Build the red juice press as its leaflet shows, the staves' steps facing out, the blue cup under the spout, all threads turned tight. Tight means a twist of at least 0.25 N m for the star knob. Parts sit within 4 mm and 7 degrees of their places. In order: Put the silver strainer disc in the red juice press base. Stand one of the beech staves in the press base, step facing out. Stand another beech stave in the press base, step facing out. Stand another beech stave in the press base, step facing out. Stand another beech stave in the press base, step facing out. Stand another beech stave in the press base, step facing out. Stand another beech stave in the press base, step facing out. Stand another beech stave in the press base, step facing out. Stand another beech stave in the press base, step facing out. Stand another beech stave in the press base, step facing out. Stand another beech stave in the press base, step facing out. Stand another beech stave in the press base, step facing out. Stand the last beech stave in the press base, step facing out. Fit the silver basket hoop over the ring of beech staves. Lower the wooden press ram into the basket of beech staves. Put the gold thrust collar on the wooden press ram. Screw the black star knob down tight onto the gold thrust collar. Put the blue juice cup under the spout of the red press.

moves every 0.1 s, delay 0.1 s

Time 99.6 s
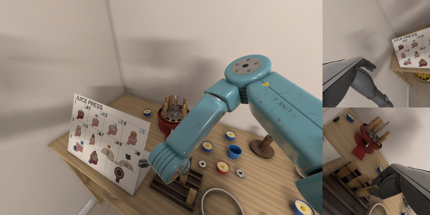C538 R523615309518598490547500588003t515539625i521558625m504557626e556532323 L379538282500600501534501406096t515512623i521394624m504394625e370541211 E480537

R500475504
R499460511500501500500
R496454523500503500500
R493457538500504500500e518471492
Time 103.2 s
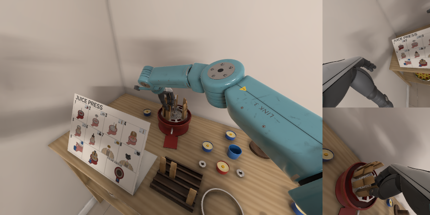C538 R510599383518597487558500582006t515537625i521558625m504557626e540534321 L379537282500600501534501406096t515512623i521394624m504394625e370541211 E480537

Rt500498500i500503500m500503500
Rt500494500i500505500m500505500
Rt500493499i500506500m500505499
Rt500495499i500503500
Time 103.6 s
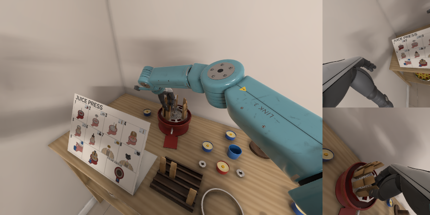C538 R510599383518597487558500582013t514533625i521562625m504561626e540534321 L379537282500600501534501406096t515512623i521394624m504394625e370541211 E480537

Ri500500501
Rt501500500i500499500
hold
hold
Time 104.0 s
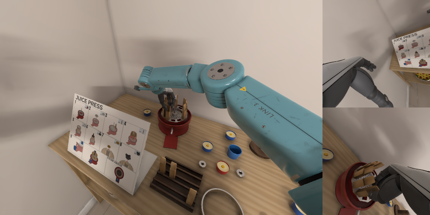C538 R510599383518597487558500582018t515530624i521563625m503563625e540534321 L379537282500600501534501406096t515512623i521394624m504394625e370541211 E480537

R500498500
R500495500
R500489500
R500479500
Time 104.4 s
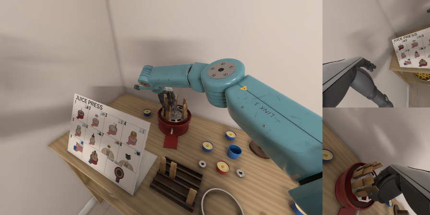C538 R510597383518597487558500582018t515530624i521563625m503563625e540534321 L379537282500600501534501406096t515512623i521394624m504394625e370541211 E480537

R500463499501499501500e505476499
R499455492502499503500e515467498
R497464472502498504500e527466498
R495479454502497504500e533470497
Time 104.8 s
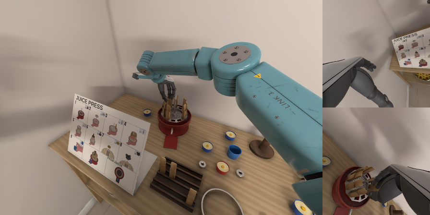C538 R510583381516598490557500582018t515530624i521563625m503563625e544525320 L379538282500600501534501406096t515512623i521394624m504394625e370541211 E480537

R495491443502497504500
R494498438502498504500
R493503436502498504500
R493508438501498504500e508492497
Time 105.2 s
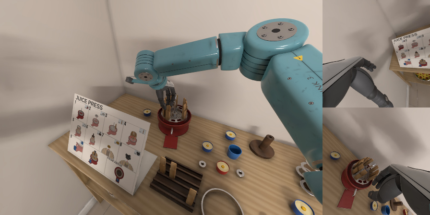C538 R507579357510599494553499585018t515530624i521563625m503563625e557515319 L379538282500600501534501406096t515512623i521394624m504394625e370541211 E480537

R494518441501497504500e501498499
R494528445501497504500e496505502
R495538451501498504500e488515505
R495544458501498504500e482521506
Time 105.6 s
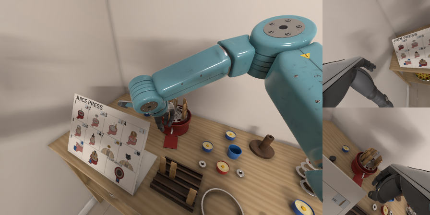C538 R505587333504600498550499587018t515530624i521563625m503563625e558513318 L379538282500600501534501406096t515512623i521394624m504394625e370541211 E480537

R496542467501498503500e483521506
R497535475501498502500
R499524485500499502500
R500515493
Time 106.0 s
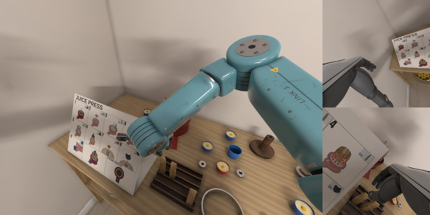C538 R503603320501600500547499588018t515530624i521563625m503563625e551522321 L379538282500600501534501406096t515512623i521394624m504394625e370541211 E480537

R500507499
R500503500
hold
hold
R500502500
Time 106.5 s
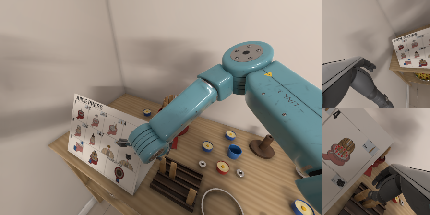C538 R503606319500600500547500588018t515530624i521563625m503563625e550525321 L379538282500600501534501406096t515512623i521394624m504394625e370541211 E480537

R500510500
R500519500t500503500i500498500m501498500
R500521500t500505500i500496500m501496500
R499518500
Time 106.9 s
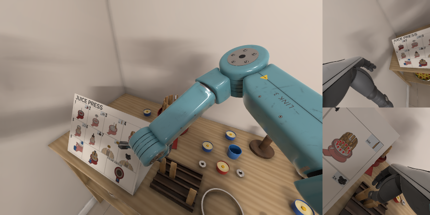C538 R503610319500600500547500588017t515531624i521563625m504563625e549528322 L379538282500600501534501406096t515512623i521394624m504394625e370541211 E480537

R500510500t500505500i500496500m500496500
R500503500t500504500i500496500m500496500
Rt500504500i500496500m500496500
R500500500i500496500m500496500
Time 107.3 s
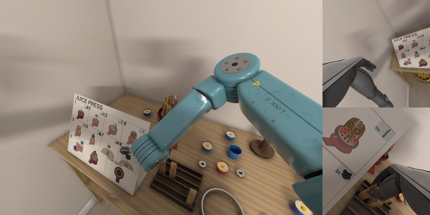C538 R503615319500600500547500588007t515536624i521558625m504558625e548531322 L379538282500600501534501406096t515512623i521394624m504394625e370541211 E480537

Rt500502499i500499500m500501500
Rt500507497i500497498m500500499
Rt501511496i500495498m500499499
R500495500i500494498m500497499
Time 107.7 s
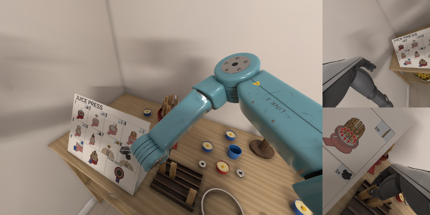C538 R503615319500600500547500588005t515537624i521557625m504558625e548531322 L379538282500600501534501406096t515512623i521394624m504394625e370541211 E480537

R500486500e501487498
R502473508500498500500m500496498
R505460522500496500500
R510461538500494499500
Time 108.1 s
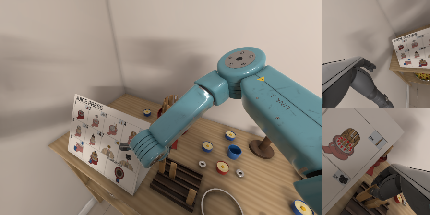C538 R503610320500600500546500589004t515538624i521557625m504558625e550527322 L379538282500600501534501406096t515512623i521394624m504394625e370541211 E480537

R513471554500492500500
R515480564500491500500e538490495
R516483567501490500500e531495495
R516484566501490500500e527497495
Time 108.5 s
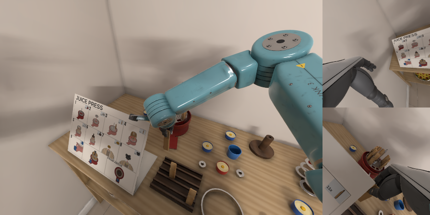C538 R507598338500600499538501592004t515538624i521557625m504557625e566519320 L379538282500600501534501406096t515512623i521394624m504394625e370541211 E480537

R517484566501490500500
R516486562501491500500
R513492554501492500500
R509501539500494500500
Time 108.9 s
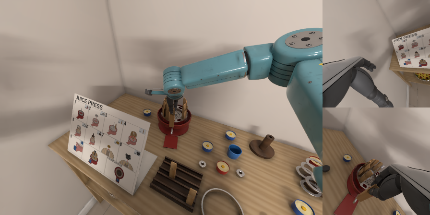C538 R514590366500600500525500597004t515538624i521557625m504557625e575519318 L379537282500600501534501406096t515512623i521394624m504394625e370541211 E480537

R504509520
R500511506501499500500
R499507500
hold
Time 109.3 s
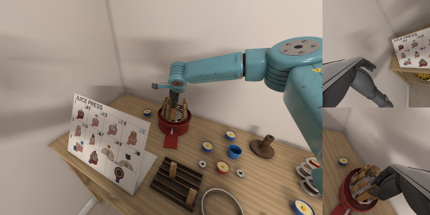C538 R518591379500600500518500598004t515538624i521557625m504557625e574522319 L379537282500600501534501406096t515512623i521394624m504394625e370541211 E480537

R500501500
hold
hold
hold
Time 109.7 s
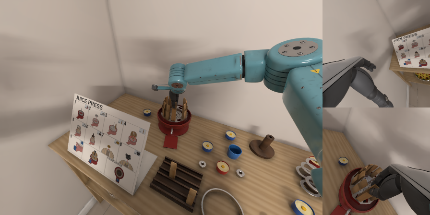C538 R518592379500600500518500598004t515538624i521557625m504557625e574523319 L379537282500600501534501406096t515512623i521394624m504394625e370541211 E480537

R500500499502499500500
R500500499504498500500e501496499
R500501499505498500500
R499503499
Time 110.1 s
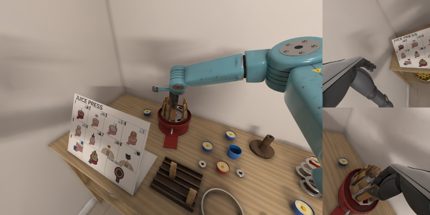C538 R518592379500600503516497599004t515538624i521557625m504557625e575522319 L379538282500600501534501406096t515512623i521394624m504394625e370541211 E480537

R500505499
R500506500
R500506500
R500506500
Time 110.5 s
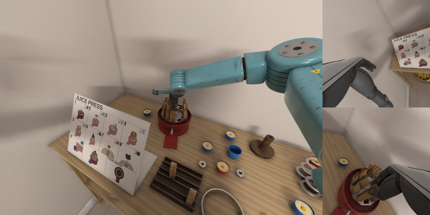C538 R517594379500600506516494599004t515538624i521557625m504557625e575523319 L379538282500600501534501406096t515512623i521394624m504394625e370541211 E480537

R500506500t501508497i499493497
R500506500
R500506500t501504499i500497499m500498500
R500506500t500501500i500501500m500501500
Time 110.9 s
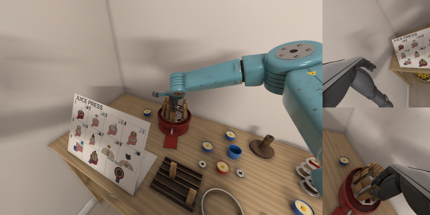C538 R517597379500600505516495599004t515538624i521556625m504557625e575524320 L379538282500600501534501406096t515512623i521394624m504394625e370541211 E480537

R500505500t500499500i500502500
Rt500499500i500502500m500502500
Rt500498500i500502500m500502500
Rt500497500i500503500m500503500
Rt500495500i500504500m500504500
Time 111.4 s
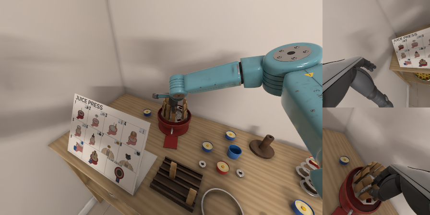C538 R517599379500600506516494599008t515536624i521559625m504559625e574525320 L379538282500600501534501406096t515512623i521394624m504394625e370541211 E480537

hold
Rt500497500
R500499500t500498500
R500497500
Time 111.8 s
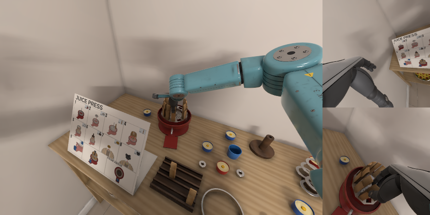C538 R517599379500600506516494599016t515532624i521563625m504563625e574525320 L379538282500600501534501406096t515512623i521394624m504394625e370541211 E480537

R500490500
R500482500
R499470493500502500500
R499462483499505500500e504478493
